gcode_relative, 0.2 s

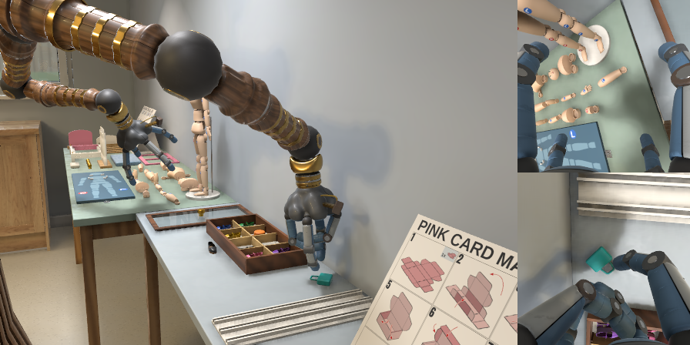R 750 -311 59, 11 -9 -99, -80 58 -14, 0, tips 0 35 114, 32 0 179, 0 -8 139, -32 0 179. L 447 467 180, 52 35 -78, 45 -89 -10, 195, tips 0 110 179, 110 0 179, 0 -110 179, -110 0 179. Base. Camera 278 -1301 500, 30 93 -21, 95 -31 0

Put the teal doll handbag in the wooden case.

T1 M100 (thumb) 0.0 0.7 1.7
